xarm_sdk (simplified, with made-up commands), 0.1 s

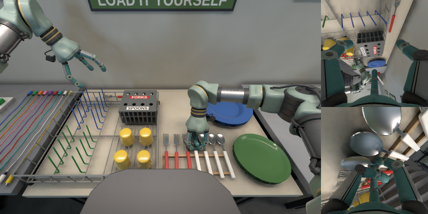R 388 -148 776, -47 1 -88, -88 -1 47, 13, tips 0 24 108, 9 4 144, -9 3 144. L 597 286 1008, 8 -43 -90, 90 41 -11, 109, tips 0 63 147, 54 -31 147, -54 -31 147. Base. Head 0 46. Camera 107 1 1317, 69 0 -72, 0 -100 0
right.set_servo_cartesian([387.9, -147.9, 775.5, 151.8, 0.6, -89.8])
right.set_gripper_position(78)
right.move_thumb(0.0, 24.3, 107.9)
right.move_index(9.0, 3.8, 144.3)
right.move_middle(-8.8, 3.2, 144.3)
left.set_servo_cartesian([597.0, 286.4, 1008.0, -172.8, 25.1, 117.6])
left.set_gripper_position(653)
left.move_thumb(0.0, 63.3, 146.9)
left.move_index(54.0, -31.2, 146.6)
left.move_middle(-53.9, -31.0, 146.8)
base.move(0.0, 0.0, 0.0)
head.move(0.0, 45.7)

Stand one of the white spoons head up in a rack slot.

right.set_servo_cartesian([388.2, -147.4, 783.3, 152.5, 0.8, -89.1])
right.set_gripper_position(1)
right.move_thumb(0.0, 24.2, 108.0)
right.move_index(3.4, 2.7, 141.9)
right.move_middle(-3.3, 2.3, 141.9)
left.set_servo_cartesian([597.1, 286.6, 1007.8, -172.8, 25.1, 117.6])
left.set_gripper_position(656)
left.move_thumb(0.0, 63.5, 146.8)
left.move_index(54.4, -31.3, 146.6)
left.move_middle(-54.3, -31.1, 146.8)
base.move(-0.1, -0.2, 0.0)
